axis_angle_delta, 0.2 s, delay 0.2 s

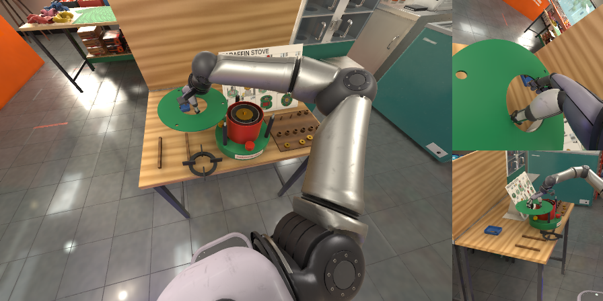R 566 -83 201, 0 -1 -100, 95 31 0, 70, tips 14 5 107, 18 87 105, 4 88 106, -10 90 102. Base. Head -22 55. Camera 118 -29 561, 53 -21 -82, -38 -93 0

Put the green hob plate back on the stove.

position: -3.3 -11.8 1.1; rotation: -0.03 0.02 -1.00 16.8; gripper: 8.1; thumb: 0.8 -4.3 -2.1; index: 0.0 0.2 0.0; middle: -0.5 3.0 -1.4; ring: -0.1 1.7 -0.8
base: 0.0 0.0 0.0
head: 0.1 0.0
